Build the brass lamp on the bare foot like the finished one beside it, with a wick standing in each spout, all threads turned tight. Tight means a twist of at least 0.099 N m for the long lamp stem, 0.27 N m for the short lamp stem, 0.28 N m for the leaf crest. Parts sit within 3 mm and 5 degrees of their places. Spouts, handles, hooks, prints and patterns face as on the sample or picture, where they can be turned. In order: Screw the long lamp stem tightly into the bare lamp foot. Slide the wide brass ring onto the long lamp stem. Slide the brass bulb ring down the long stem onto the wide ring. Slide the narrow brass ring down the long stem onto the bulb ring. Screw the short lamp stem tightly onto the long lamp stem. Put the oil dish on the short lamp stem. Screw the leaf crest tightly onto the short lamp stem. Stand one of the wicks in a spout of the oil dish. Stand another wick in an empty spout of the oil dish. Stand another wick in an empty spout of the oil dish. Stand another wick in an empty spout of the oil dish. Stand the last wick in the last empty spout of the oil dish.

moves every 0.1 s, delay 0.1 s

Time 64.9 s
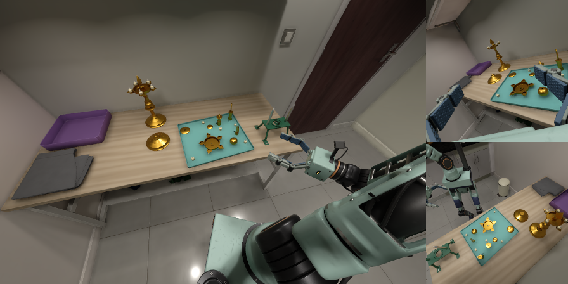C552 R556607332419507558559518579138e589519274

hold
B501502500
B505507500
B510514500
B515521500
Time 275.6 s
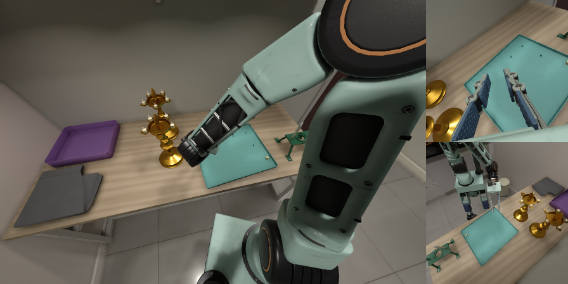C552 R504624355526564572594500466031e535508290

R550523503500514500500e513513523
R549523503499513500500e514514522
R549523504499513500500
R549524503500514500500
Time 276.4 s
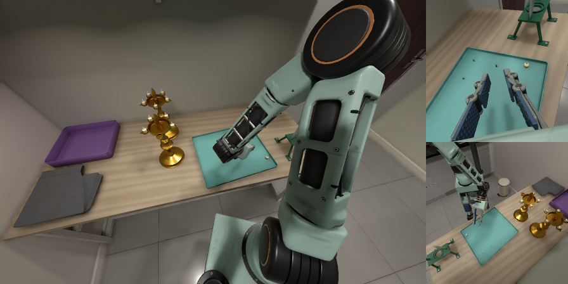C552 R547645358552564556573500432031e548522308

R547523504499513500500e524520515
R545523503499514500500e521520514
R539521502500513500500e517519513
R530520501500512500500
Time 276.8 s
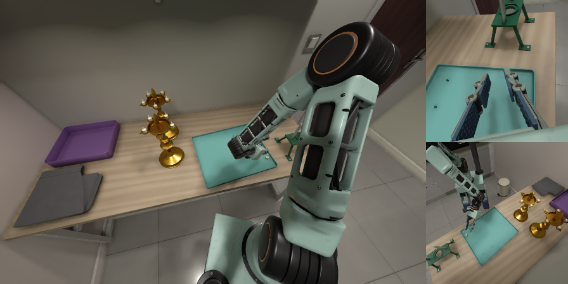C552 R567655360562565544558500418031e557530315

R521519501500510500500
R511515500500508500500
R503510500500504500500
hold
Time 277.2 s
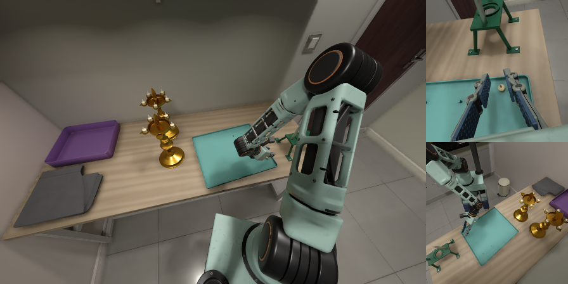C552 R575662360568565535546500411031e559537319

R500502500500501500500
R500500500
hold
hold
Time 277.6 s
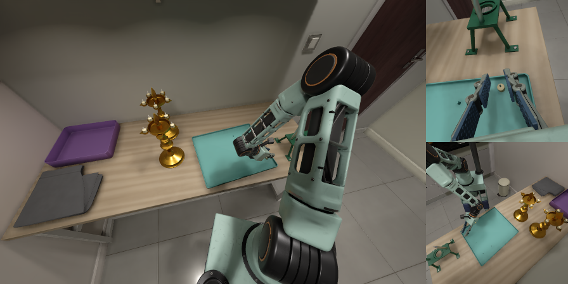C552 R575663360568565534545500411031e559537320

hold
R500505500
R500511500500499501500
R500517500
R500519500
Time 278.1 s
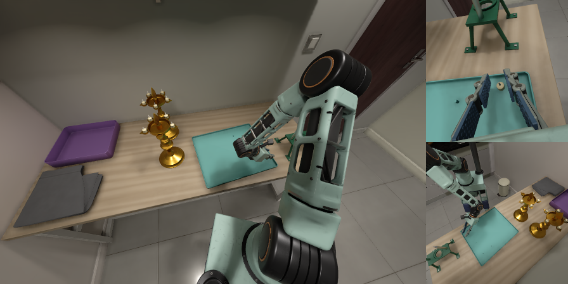C552 R575667360567565535546500411031e560541322

R500515500
R499509500
hold
R500501500
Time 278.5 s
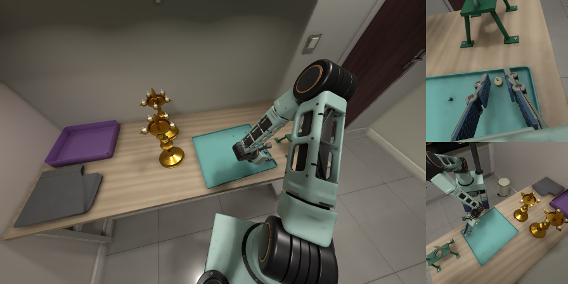C552 R574672360567565535546500411031e560545325

R501500500501500500484
hold
R500500500500500500500
hold
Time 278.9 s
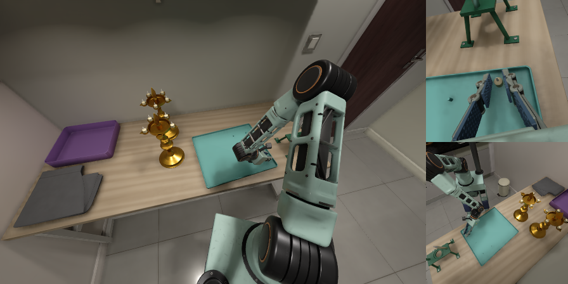C552 R575672360567565535546501411017e560545325

hold
hold
R500496500
R499490500e503492494
R495481499500499500500
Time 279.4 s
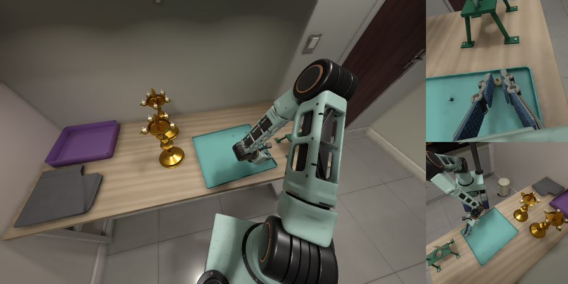C552 R575669360567565535546501411017e560543323

R489474498500497500500
R477470498500494500500
R464469497500491500500
R456471496500488500500
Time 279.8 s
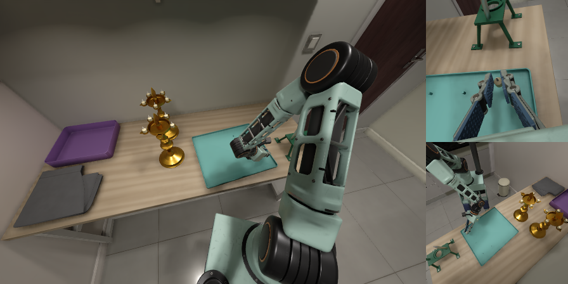C552 R565657359564565541553501415017e555532317

R454473495500487500500e480478485
R451475495500487500500e481481486
R451477496500487499500e480482487
R450477496499486499500e479483485
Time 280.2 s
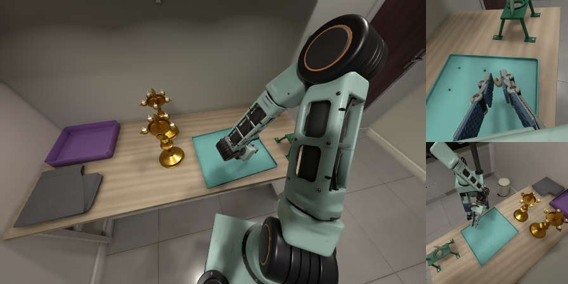C552 R544646357554565553569501428017e546523310

R451478496500486500500e482483483
R451478495500486501500e483484482
R450477495500487500500e483485482
R451477496500487500500e485486482
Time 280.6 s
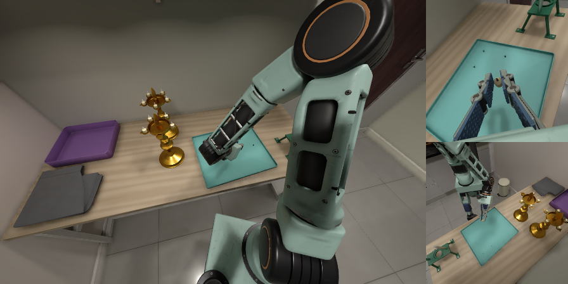C552 R522636354543565563582501443017e538516303

R451478496500486500500e488487481
R450477496500486500500e489488481
R451478495500487500500e490490482
R450478496500486501500e492490483
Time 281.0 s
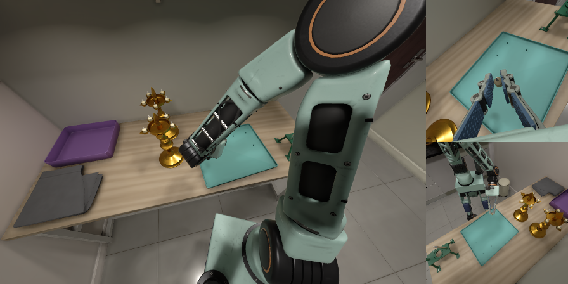C552 R501626352529565570592500461017e533511295

R451478496500486501500e493491485
R450477495500486500500e494493487
R450477495500486500500e494495489
R451478495500486501500e495496491
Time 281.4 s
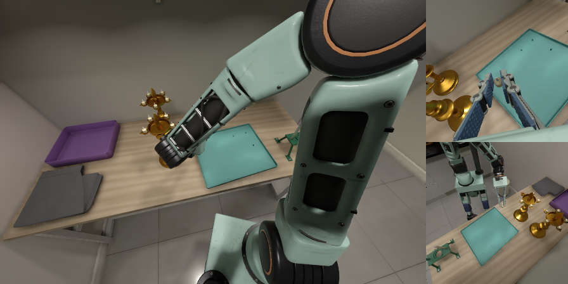C552 R479616350514566574598500481017e530508289

R450478495500486501500e495497494
R451478495500487500500e495499496
R451478495500486500500e495500498
R452479496501486501500e497501500
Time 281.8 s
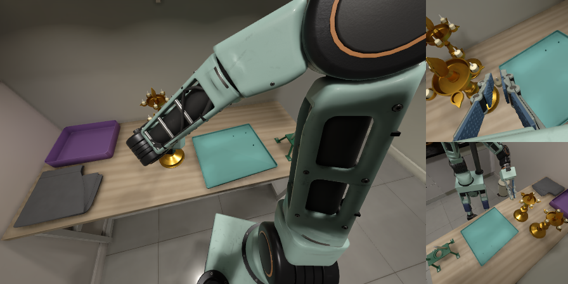C552 R457607347498566575600501501017e528507287

R457483496501486501500e497502503
R465490496500487501500
R472496497500489501500
R484503499500492500500
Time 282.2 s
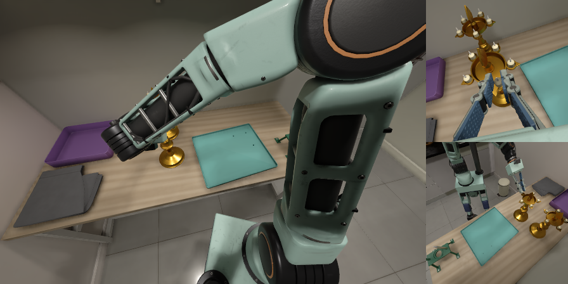C552 R441602345484566574598502520017e526508289

R494508499500495500500
hold
hold
hold
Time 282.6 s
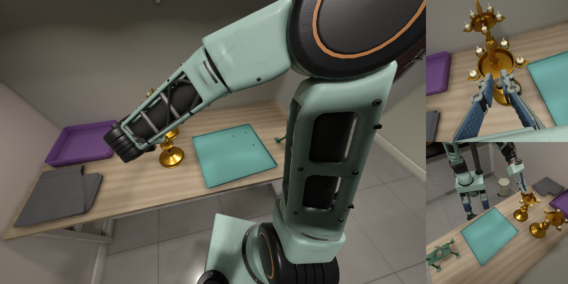C552 R440604345481566573597501524017e526509290

R500501501
R500503501
R500505501
R500506500
R500506500
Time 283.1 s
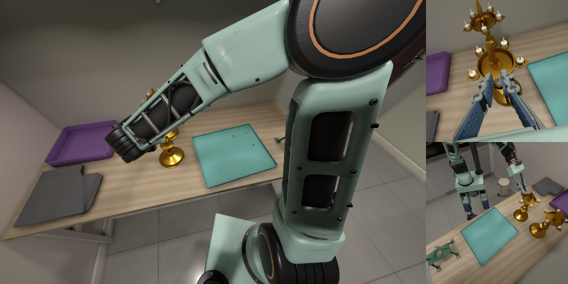C552 R440605345481566573597501524017e526510292

R500506500
R501506500
hold
R500501500
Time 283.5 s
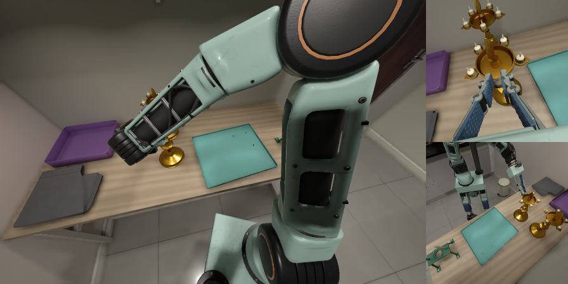C552 R440608345481566573597501524017e525511293

hold
hold
R500500500500500499514
hold
hold
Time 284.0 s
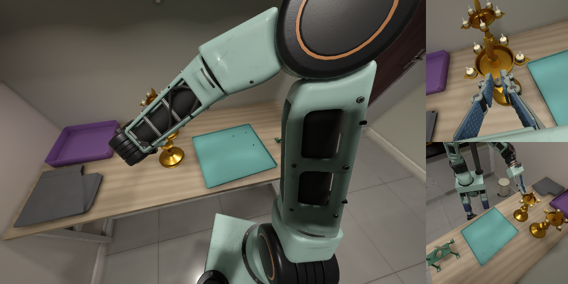C552 R440608345481566573597501524020e525511293

hold
hold
hold
R500495499
R500488499
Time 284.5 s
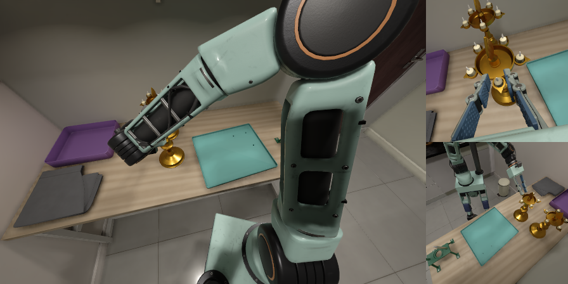C552 R440607345482566573597501524031e525510292

R501476499
R501467498500500500540e513487477
R501457497501500500540e514486471
R501454497501500500540e513486467
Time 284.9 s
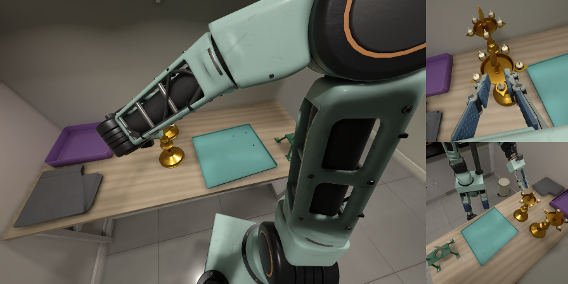C552 R440593344481566573597501524037e530505283

R500455497500500500540e511488467
R501463498500500500540e508492474
R501474499500500500540
R500484499500501500540
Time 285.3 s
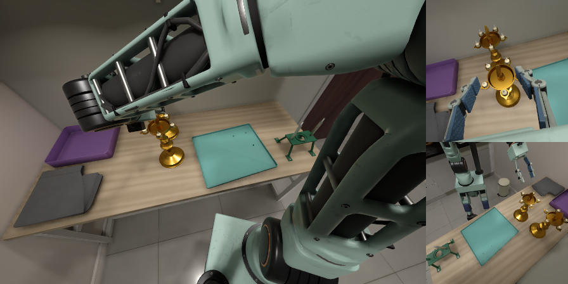C552 R441577343481566573597501525090e534501271

R500492499500501500540
R500498500501500500533
hold
R500500500500500500500
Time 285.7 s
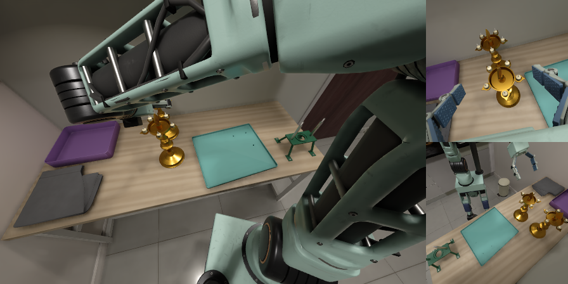C552 R441575343481565573597501524138e534501270

hold
hold
hold
hold
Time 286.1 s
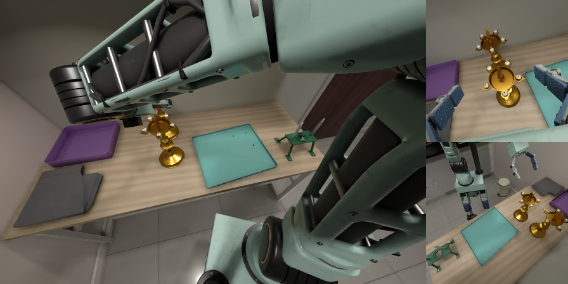C552 R440575343481566573597501524137e534501270

hold
hold
hold
hold
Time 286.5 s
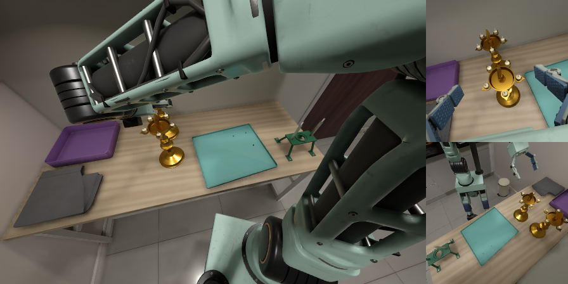C552 R441575343481566573597501524137e534501270

hold
hold
hold
hold
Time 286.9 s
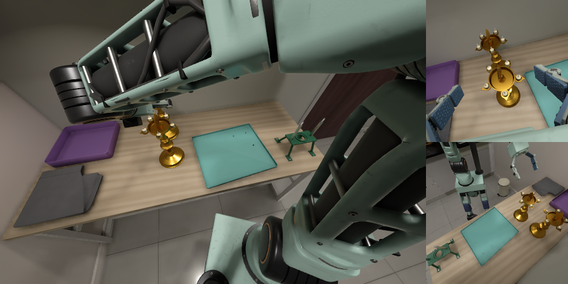C552 R441575343481566573597501524137e534501270

done
